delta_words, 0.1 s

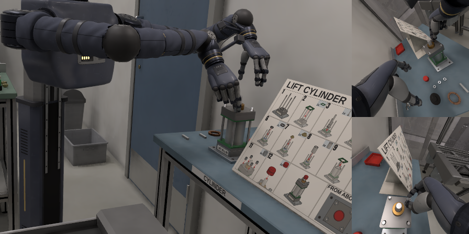R 203 261 1141, 39 92 7, 17 0 -99, 1, tips 15 35 124, 16 57 125, 7 45 62, -10 43 56, -22 42 51. L 273 210 1355, 0 100 0, -46 0 89, 90, tips 15 6 124, 24 -99 125, 7 -99 125, -10 -40 66, -22 -39 59. Base. Camera 427, 2 26 97, 100 -9 0

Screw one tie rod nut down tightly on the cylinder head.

R left 2 up 1 tipnear 1 ccw 4 tipleft 1 close 1t503513495i502487495m500500500r500500500l500500500 L left 1 down 1 away 1t500501500m500500500r500500500l501501499 B500500500
